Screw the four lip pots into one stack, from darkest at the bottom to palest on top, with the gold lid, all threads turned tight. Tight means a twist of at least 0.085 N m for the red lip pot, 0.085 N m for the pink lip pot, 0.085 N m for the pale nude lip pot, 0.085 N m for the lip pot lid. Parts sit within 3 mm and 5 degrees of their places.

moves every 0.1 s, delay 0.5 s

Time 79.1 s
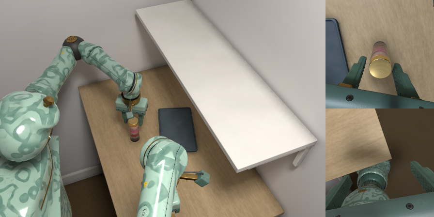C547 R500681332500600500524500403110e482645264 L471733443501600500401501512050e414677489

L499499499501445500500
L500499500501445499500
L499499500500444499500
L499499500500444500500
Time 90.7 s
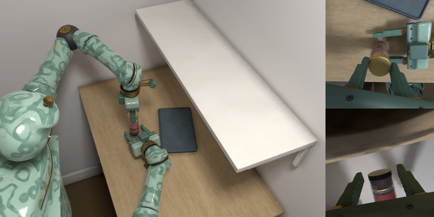C547 R469749447451526584414500450063e478729331 L471723443500600500516500401040e413664487

hold
R499499500500500500470
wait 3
L499499500500512500500
R500499499500500500493 L499499500500532500500
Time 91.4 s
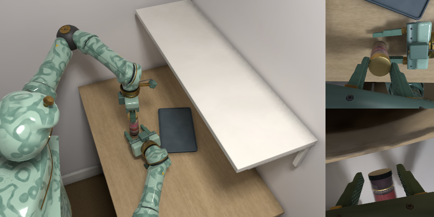C547 R469749447452526584413500450063e478729331 L471723443500600500516500401040e413664488

R500499499500500500504 L499499500499548500500
L499500500499553500500
L499500501500553500500
L499499501500553500500
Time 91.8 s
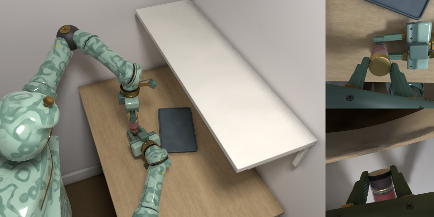C547 R469749447452526584413500450039e478729331 L471723443500600500514500401040e413664487

L499499501500554501500
L499499501500554501500
L499500501500554501500
L499500501500554501500
